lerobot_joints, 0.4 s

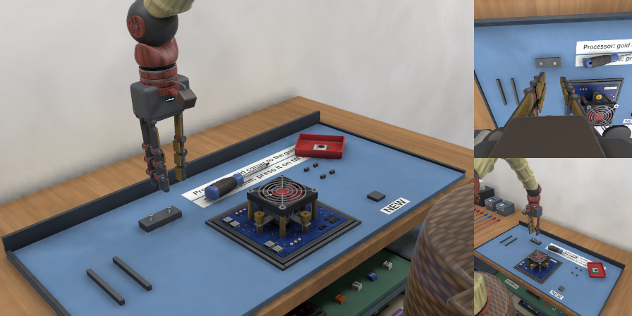R joints -29 26 30 81 -1 43 17, 578 305 122, 0 -1 -100, 22 -98 1, 33. Torso joints 253. Camera -304 622 596, 80 -41 -43, -48 -88 -4
{"j1.pos": -29.2, "j2.pos": 26.2, "j3.pos": 29.9, "j4.pos": 80.7, "j5.pos": -0.6, "j6.pos": 43.0, "j7.pos": 16.9, "grip.pos": 25, "t1.pos": 253.3}

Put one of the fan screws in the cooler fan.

{"j1.pos": -30.9, "j2.pos": 33.2, "j3.pos": 28.2, "j4.pos": 73.7, "j5.pos": 0.0, "j6.pos": 44.1, "j7.pos": 18.2, "grip.pos": 12, "t1.pos": 253.3}
